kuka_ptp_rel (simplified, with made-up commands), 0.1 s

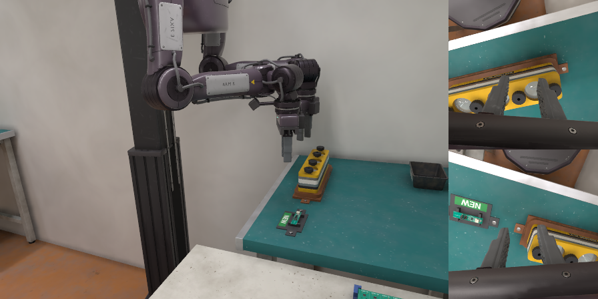R joints -3 12 -51 103 72 -95 150, 315 -75 138, -1 0 -100, -17 99 0, 36. L joints -9 -4 -2 100 -68 -95 -140, 359 128 137, 0 0 -100, 50 87 0, 36. Torso joints 930. Base. Camera 365 -961 446, -23 92 -31, 97 23 -5

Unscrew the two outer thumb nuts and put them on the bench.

R: PTP_REL {A1 -0.01, A2 -0.03, A3 0.05, A4 -0.02, A5 -0.01, A6 0.00, A7 -0.04}
SET_base({forward 12.4, left 4.7, turn_left 0.35})
